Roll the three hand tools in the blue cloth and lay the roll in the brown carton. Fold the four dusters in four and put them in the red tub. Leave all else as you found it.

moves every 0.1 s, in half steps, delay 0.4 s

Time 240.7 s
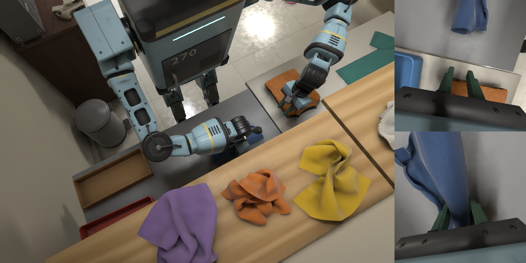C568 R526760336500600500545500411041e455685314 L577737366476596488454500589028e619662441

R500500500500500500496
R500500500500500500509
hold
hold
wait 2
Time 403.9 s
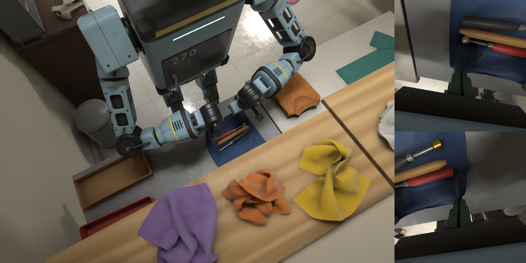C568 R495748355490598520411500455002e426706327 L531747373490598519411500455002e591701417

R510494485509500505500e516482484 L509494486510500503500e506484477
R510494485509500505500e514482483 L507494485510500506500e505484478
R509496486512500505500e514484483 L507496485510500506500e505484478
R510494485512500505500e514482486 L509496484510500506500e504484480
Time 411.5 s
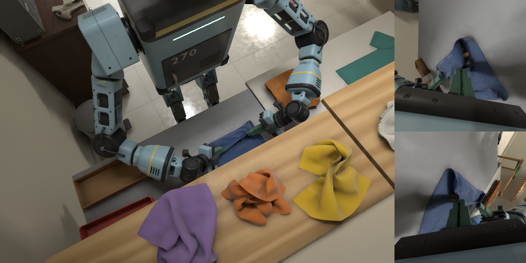C568 R511752331557561555502432573002e408703326 L544751347428568489565561455002e602693426

R505504491492492504500 L508502494498506493500
R505504491492492504500 L508506494498506493500
R506504492490494502500 L505506494498506493500
R505506494489494504500 L505506494496506492500
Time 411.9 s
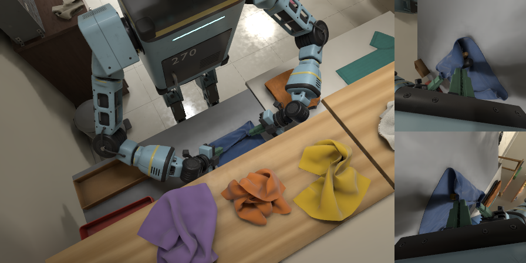C568 R511752331556562555501433574002e408702326 L544751347429569489566560454002e602693426

R505506494492494504500 L507506495498504490500
R505506494492494504500 L507506495499504492500
R504506495493494502500 L504508495500504494500
R504506495493494502500 L504508495498504496500
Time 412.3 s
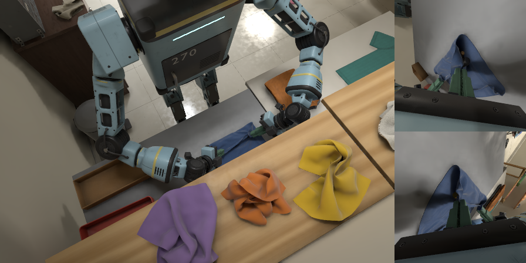C568 R512753329552567553498439579002e412702324 L545752346432573491566556450002e602693423

R503508497493494502500 L504510498498504496500
R503510497493496502500 L504512498500504494500
R501512496495496503500 L504512498500504494500
R500510497496496502500 L503512497498502496500
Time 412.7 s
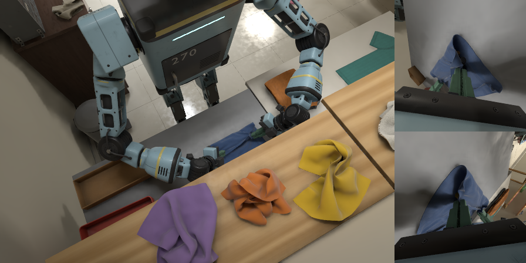C568 R513754328548571552496443582002e414701323 L546754345435576492568552448002e602692421

R500508500
hold
hold
R500500500
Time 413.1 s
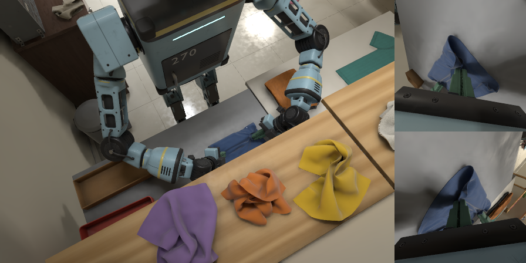C568 R514756327544574550493447584002e417701322 L547756344438578493568549445002e601692420

R500500500499498502514 L500504503501500498514
R500498497 L502502501
R501498496500500500500 L501500498
R502498494 L501496496
R504498495 L502496494
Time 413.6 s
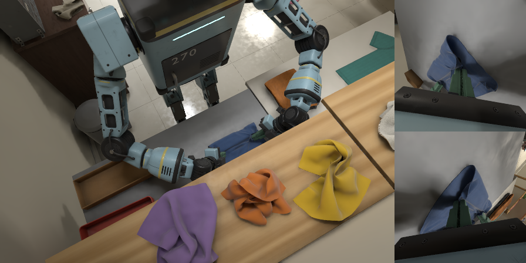C568 R514757327544574550493447585002e417701322 L547756343438578493568548445002e601693420

R504496495 L502496494
R501498496 L502498494
L503498497
hold
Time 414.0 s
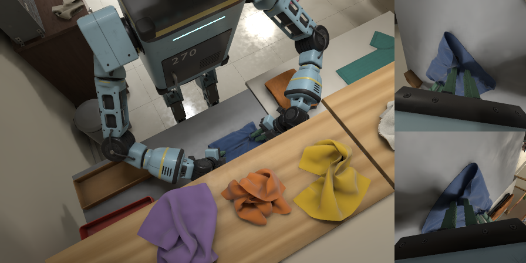C568 R514757327544575550493448585016e418700322 L548757343439579493568548445016e601693419

hold
hold
R498494496 L506494500
R494486492 L510488501
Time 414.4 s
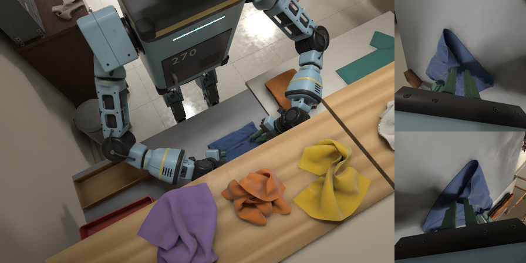C568 R514756326544575550493448585016e418700321 L548756342439579493568548445016e601692418

R493484489 L511484499
R493486489 L510486501
R493484489 L511486499
R494486492 L511486499
R497492495
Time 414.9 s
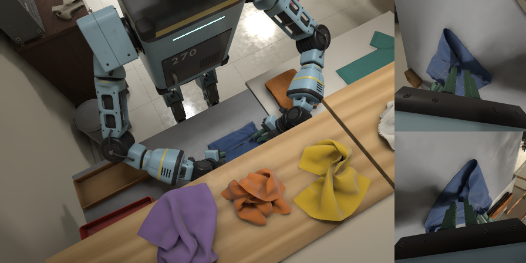C568 R514755324544575550493448585016e417700321 L550754342439579493568548445016e602692419

L502498501
hold
L500500500
R500500500498498499516 L500500500498502499516
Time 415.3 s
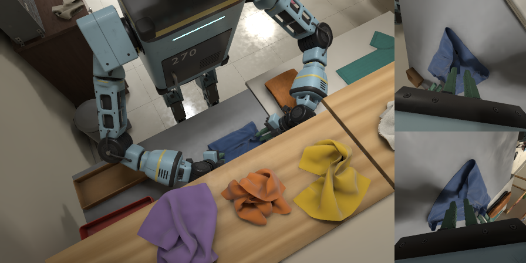C568 R512752322544575550493448585016e416698320 L552751342439579493568548445016e603690419

R500496497490488497500 L500498500492512494500
R500492494483478496500 L502494501488524490500
R500492494478474495500 L502492501486528488500
R501494496480472493500 L502494501483528489500
R500492494480472493500 L502494501483528489500
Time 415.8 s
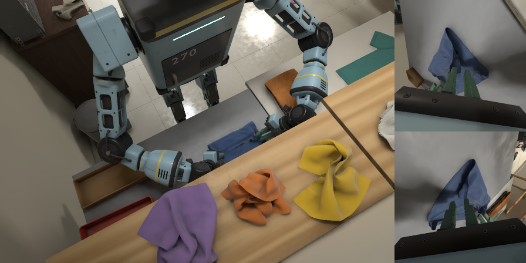C568 R512751322544575550492448585025e416698320 L552751342439579493568548444019e603690420

R500492494478474495500 L504494501486528488500
R501494493478472495500 L503492500486528488500e508486491
R501494493480472493500 L503494500485526487500
R501494493480474493500 L503496500485526487500
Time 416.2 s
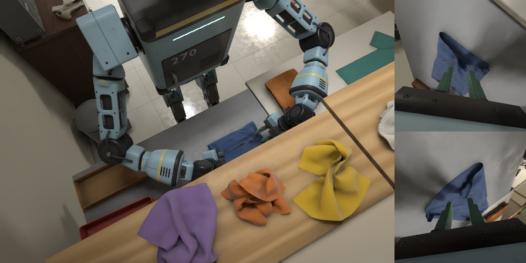C568 R512750321538580546474462589032e417696317 L552749342445583495559535427032e604689418

R502494491477474494500 L502496501486528488500
R502496494478472495500 L502494501485528490500
R502496494478472495500e505484488 L503496500483528489500
R502494491480472493500 L503496500485528487500
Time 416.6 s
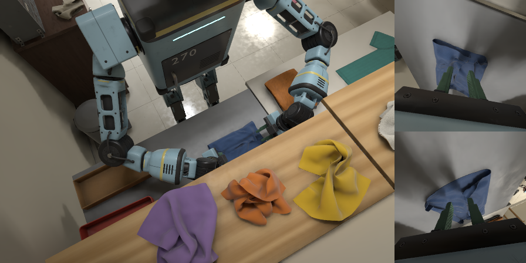C568 R512748320533585540454478586032e419694315 L553748343452588496545521413032e605686416

R502496491480474493500 L501498498486526488500
R502498491478474495500 L501498498486526488500
R501500493478472495500 L503498500485528487500
R502500491480472496500 L503500500486528488500
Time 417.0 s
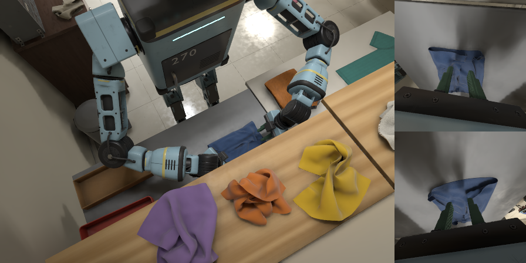C568 R513747318530590531436495576032e420691313 L554747343459591495526506404032e606685416

R502500491481472497500 L503500500489528488500
R504500493482470500500 L504500498490530487500
R501500493481470505500 L503502500493532486500
R501500493482470506500 L502502501494532485500
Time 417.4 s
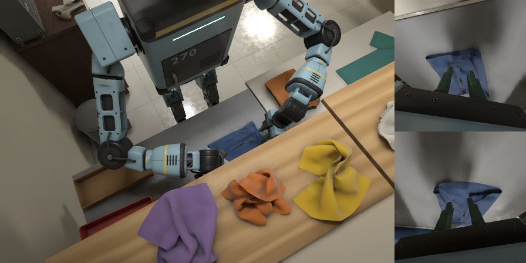C568 R513747316529593522421510561032e420689312 L554747343467594492505494400032e606684415

R502500491482470506500 L501500498494532485500e501488480
R502502491482472506500 L503500500494532485500
R502502491482470506500 L503500500494530485500
R504500493482470506500 L502500501496530486500
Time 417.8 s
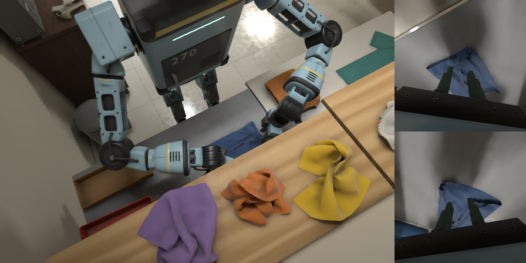C568 R513747315525596515411517542032e423687310 L555747342474596492485487402032e606683414

R502500491482470506500e521482491 L501500498494532485500
R505502491484470507500 L503500497494532485500
R506502490482470506500 L501502498496532486500
R504502493482472506500 L501502498494532485500
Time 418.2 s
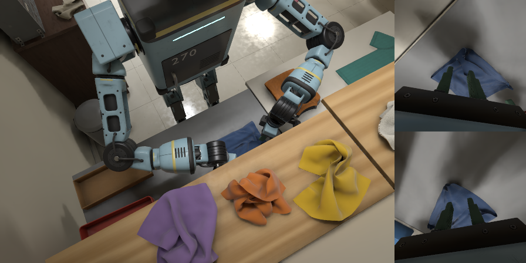C568 R514747313518598506403517516032e427685309 L555747342484598492457486411032e606681410

R505500491482472506500 L501500498494530485500
R505502491482470506500 L501500498494530485500
R505502491482470506500 L500502497494532485500
R506502490482470506500 L501502496494532485500
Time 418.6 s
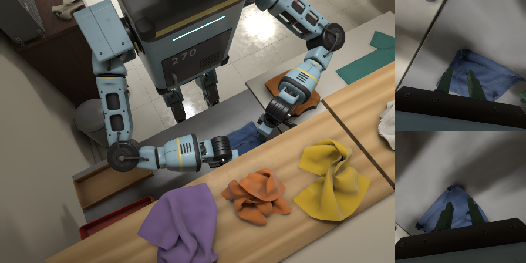C568 R515748311513599496401513491032e431682307 L556747342494599491435489425032e606679407

R505502491485472506500 L501502496496528486500e500490487
R504502495490484502500 L501502498498518493500
R501500498496494502500 L500500500
hold
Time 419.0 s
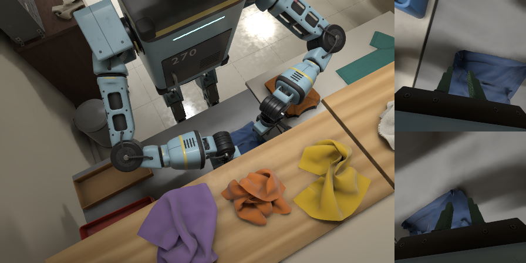C568 R516748309511598485406505467032e434680306 L556747342503599487418495443032e605678405

hold
R504504495503502500497 L504508495504500501500
R509508492506502502500 L508514491507500504500
R509512492507500504500 L506516490509500505500
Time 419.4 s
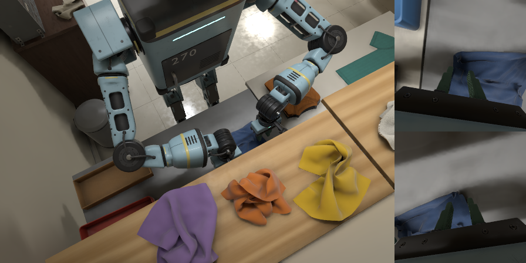C568 R517748307511597478411500454032e436679306 L556748341507599485411499455032e605677404

R509514492506500502500 L505518491509500505500
R508514494506500502500 L505518491509500505500
R507514495506500502500e513498500 L505518494509500505500
R505518494 L505518494507500504500
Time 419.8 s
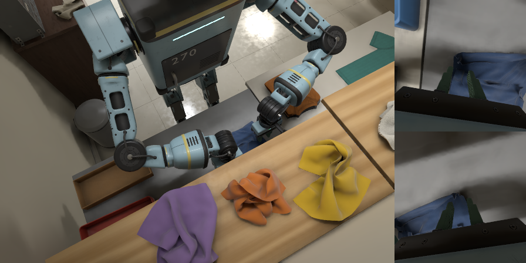C568 R517749307510598480411500455029e437679306 L557749340506599487411500455032e605677403

R504520495503500503500 L504520493506500502500
R504522498 L504518493506500502500
R503522497504500501500 L502518494506500502500
R501514498
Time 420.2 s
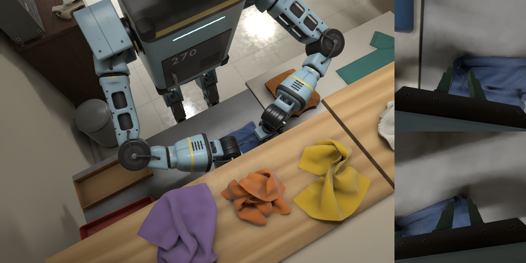C568 R519752305508599485411500455029e440680307 L558753338502600494411499455032e603678400

R501504498 L500504500502500501500
hold
hold
hold
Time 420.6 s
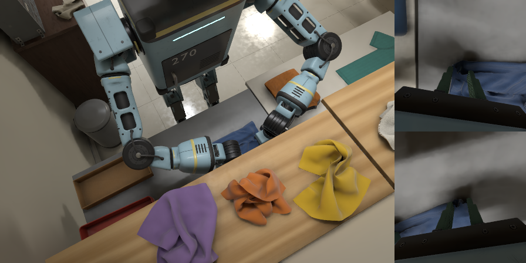C568 R520757304506599488411500455029e442681308 L559757337500600499411500455032e601680398

R500500500500500500496 L500500500500500500496
hold
R500500500500500500496 L500500500500500500496
R500500500500500500496
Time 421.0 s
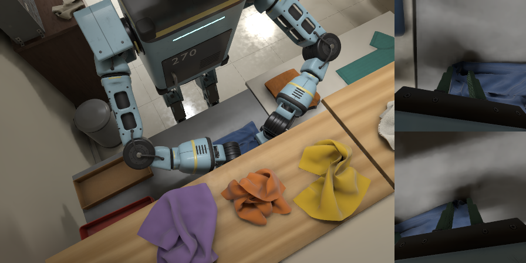C568 R520757304506599488411500455029e442682308 L559758337499600500411499455032e600680398

R500500500500500500496 L500500500500500500496
R500500500500500500496
R500500500500500500496 L500500500500500500496
R500500500500500500496
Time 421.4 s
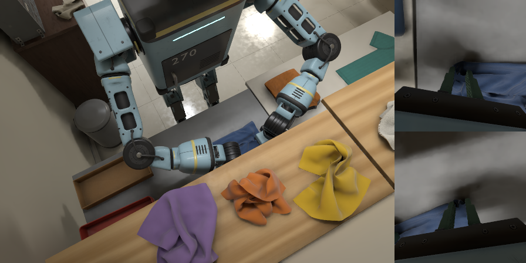C568 R520757304506599488411500455021e442682308 L559758337499600500411499455025e600680398

R500500500500500500496 L500500500500500500496
R500500500500500500496
R500500500500500500497 L500500500500500500497
hold
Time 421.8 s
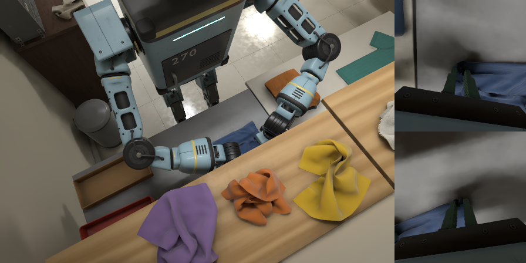C568 R520757304506599488411500455013e442682308 L559758337499600500411499455017e600680398

R500500500500500500497 L500500500500500500497
hold
L500500500500500500497
hold
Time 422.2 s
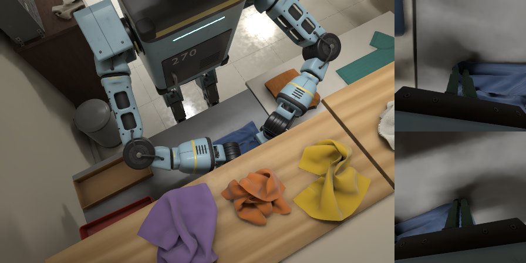C568 R520757304506599488411500455006e442682308 L559758337499600500411499455009e600680398

hold
R500500500500500500505
hold
L500500500500500500505
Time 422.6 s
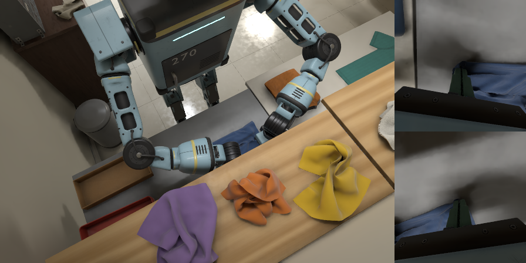C568 R520757304506599488411500455002e442682308 L559758337499600500411499455002e600680398

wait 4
R499490504497500500500 L500492500
R496482507 L499484502
R496478507497500497500 L499482502
R495480509 L497484503
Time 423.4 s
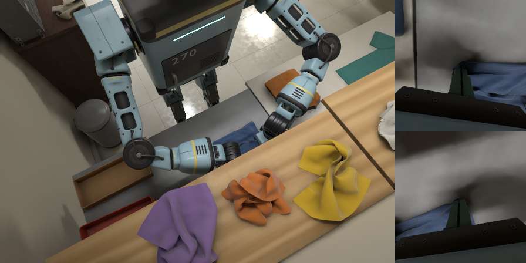C568 R520757304506599488411500455002e442682308 L559758337499600500411499455002e600680398

R495482509497500500500 L497484503
R495484509497500500500 L497484503
R494486510498500499500 L497486503498500499500
R494486513498500499500 L496488505
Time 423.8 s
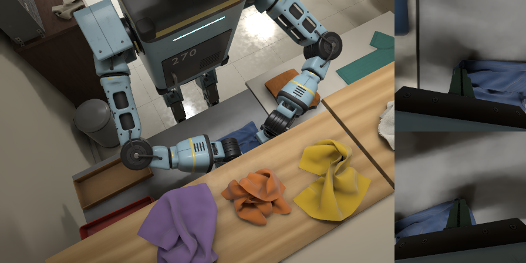C568 R520754306508599486411500455002e441681307 L558755337499600500411499455002e601679399

R493486515497500497500 L496490507497500497500
R493486515 L496490507
R493486515497500500500 L495490509497500497500e506490505
R493486515496500499500 L495490509496500499500
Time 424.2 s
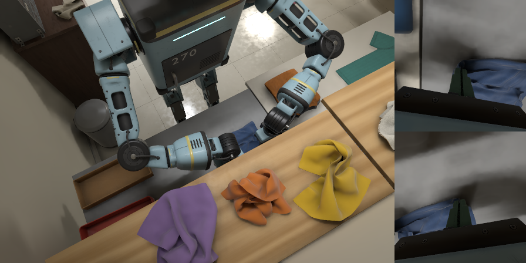C568 R518750308508598484411500455002e439680307 L558751338500600499411499455002e602678399

R491488516 L495490509496500499500
R489492519498500499500 L493492512
R490492518e494494495 L494492510497500497500
R490492518497500500500 L495494512
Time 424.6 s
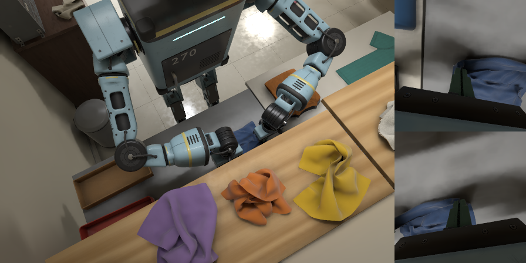C568 R517747311509598482411500455002e437679306 L557749340502600496411500455002e603677400

R491494516496500499500 L495494512496500499500
R491496516 L494496510496500499500
R490498518497500497500 L493496512494500498500
R490498518497500497500 L493496512
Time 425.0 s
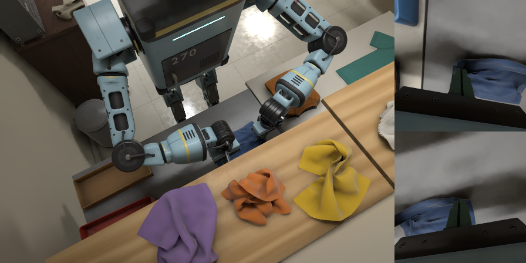C568 R515745315510598480411500455002e435678306 L556747342503600494411500455002e604676402

R490498518496500499500 L494498513497500497500
R490498518496500499500 L494498513495500496500
R490498518496500499500 L494498513494500498500
R490498518497500497500 L493496515496500499500
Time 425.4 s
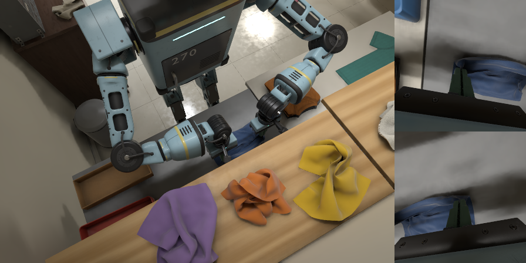C568 R513744319512597477411500455002e434679306 L554746345504599490411499455002e605676404

R490498518495500496500 L491496514496500499500
R489500517494500498500 L493498512495500496500
R490500518 L493500515495500496500
R492498519497500497500 L493500515494500498500
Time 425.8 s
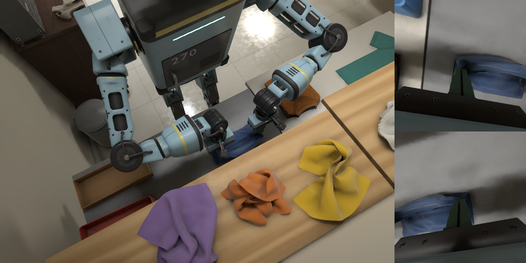C568 R510743323513596474411500455002e433680306 L553746348506599487411499455002e606677405

R490498518496500499500 L494498513496500499500
R490500518494500498500e500502500 L494498513496500499500
R490502518494500498500 L494500510494500498500e502500501
R491502516494500498500 L493502512494500495500e499500502
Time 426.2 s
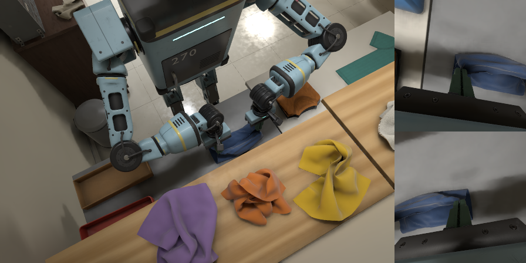C568 R508743327515595471411500455002e432682307 L551745351508598483411500455002e606678407

R491504516495500496500 L494502510494500495500e499504504
R491506516495500496500 L494504510494500498500
R490510518494500498500 L494506513494500498500
R491506516493500496500 L495504512494500498500
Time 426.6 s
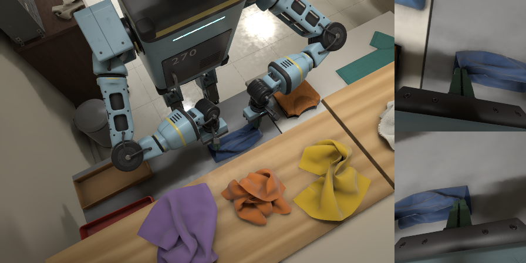C568 R506743331516593467411500455002e432683307 L550745354510597479411499455002e607679409

R491510516494500498500 L494506510494500498500
R491512516494500498500 L494508510494500498500
R491512516494500498500 L494508510493500496500
R493510515494500498500 L495508512
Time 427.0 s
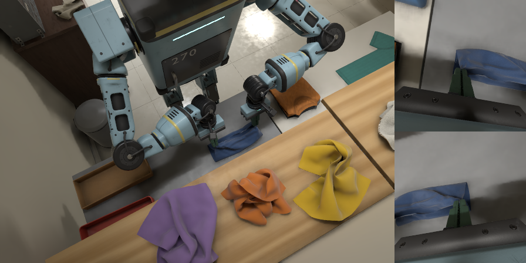C568 R504745334519591463411500455002e431685309 L548746356512596475411500455002e606680410

R495506509 L496504507497500497500
R499502502498500499500
hold
R500500500
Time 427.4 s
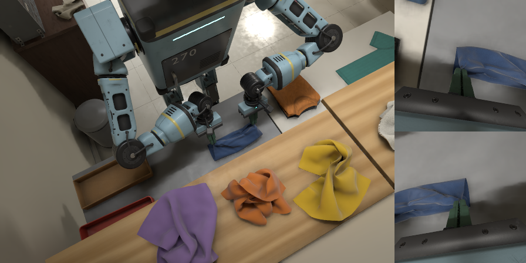C568 R502747338521589459411500455002e432688311 L547748359514594470411499455002e606682412

hold
hold
R496502505 L499502504498500499500
R494506508498500499500 L496504507496500499500
R492508509 L497506510494500498500
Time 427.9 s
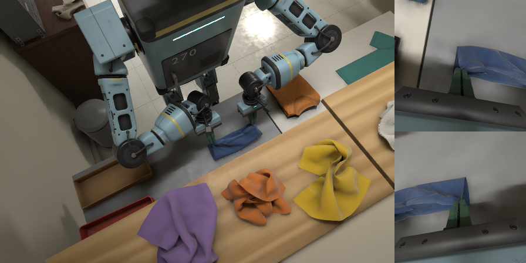C568 R502748339521588458411500455002e431689312 L547748359515594469411500455002e605683412

R494506510497500500500 L498506509494500498500
R494506510496500499500 L498506509497500497500
R495508509e503504503 L497506510497500497500
R494508508498500499500e503502500 L495506509494500498500
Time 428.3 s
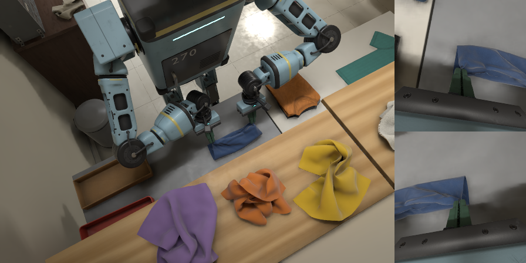C568 R501748340522588458411500455002e431690312 L546749360516593467411499455002e605684413

R494508508498500499500 L496506507494500498500
R495508509497500497500 L496506507494500498500
R496508507 L496508507
R495510506497500500500 L496508507497500497500
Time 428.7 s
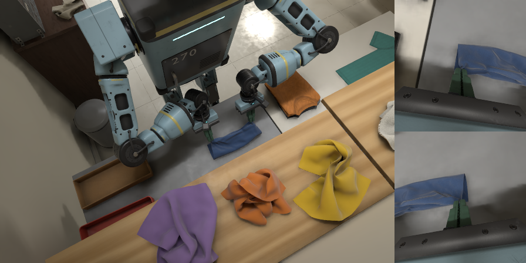C568 R500750342522587456411500455002e431691313 L546750362518592464411500455002e605685414

R495510506 L498508506495500496500
R495510506498500499500 L498508506494500498500
R496510507 L498510509496500499500
R498510506498498499500 L498510509497500497500e497504500
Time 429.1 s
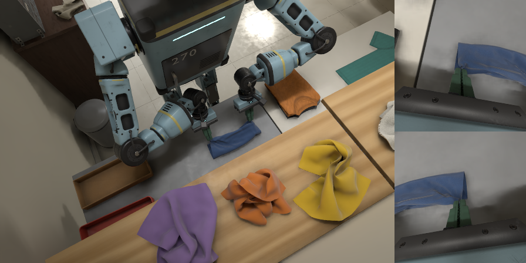C568 R498752343523586454411500455002e431693314 L545752364519590461411499455002e604687416

R498510506497498500500 L498510506497500497500
R496512505497500500500 L497510503496500499500
R496512505 L498510506496500499500
R497506503498500499500 L499506504
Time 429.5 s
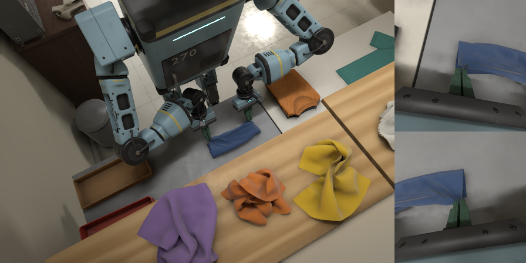C568 R498754345524585453411500455002e431694315 L544753365520589458411499455002e603689417

hold
R500500500
hold
hold
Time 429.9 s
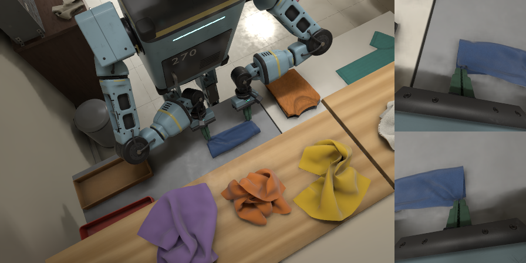C568 R497756346524584452411500455002e431696317 L544756367522587456411499455002e602690418

R500502500498500499500 L498502499498500499500
R501506498497500497500 L498504499495500496500
R501506498497500497500 L500506500494500498500
R503504497496500499500 L501504498494500498500
R503504497496500499500 L503504500494500498500
R501504498 L501506498494500498500
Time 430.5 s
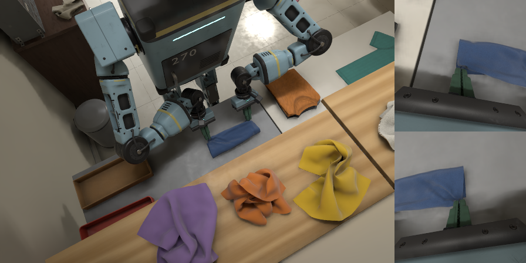C568 R497756346525584451411500454002e431696317 L544756367522587455411499455002e602691418

R500504497497500497500
R501504496 L500502497497500497500
R503504497 L500502497495500496500
R504504495497500500500 L501504496494500498500
